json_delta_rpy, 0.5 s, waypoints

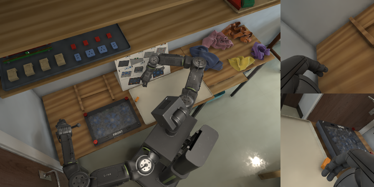R 391 -301 98, 0 0 -100, -9 100 0, 33, tips 12 17 104, 20 62 105, 6 63 106, -8 34 55, -18 32 50. L 600 285 123, -1 0 -100, -97 25 0, 81, tips 13 11 103, 20 -89 104, 5 -90 105, -9 -33 55, -18 -33 50. Base. Camera 28 373 1362, 25 -40 -88, -81 -59 4

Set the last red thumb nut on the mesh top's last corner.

{"right": {"position": {"x": -2.4, "y": -1.8, "z": 0.5}, "rotation": {"roll": 0.1, "pitch": -0.1, "yaw": 0.0}, "grip": 0.41, "thumb": {"thumb_x": 0.1, "thumb_y": -0.1, "thumb_z": 0.0}, "ring": {"ring_x": -0.1, "ring_y": 0.0, "ring_z": -0.5}, "little": {"little_x": 0.3, "little_y": 0.0, "little_z": 0.0}}, "left": {"position": {"x": -2.4, "y": -1.8, "z": 2.3}, "rotation": {"roll": 0.1, "pitch": -0.1, "yaw": 0.0}, "thumb": {"thumb_x": 0.9, "thumb_y": -0.1, "thumb_z": 0.0}, "index": {"index_x": 0.0, "index_y": 0.3, "index_z": 0.5}, "middle": {"middle_x": -0.4, "middle_y": 0.0, "middle_z": 0.0}, "ring": {"ring_x": -0.1, "ring_y": -0.1, "ring_z": 0.0}, "little": {"little_x": -0.3, "little_y": 0.0, "little_z": 0.6}}, "base": {"forward": -69.9, "left": -23.0, "turn_left": -11.5}}
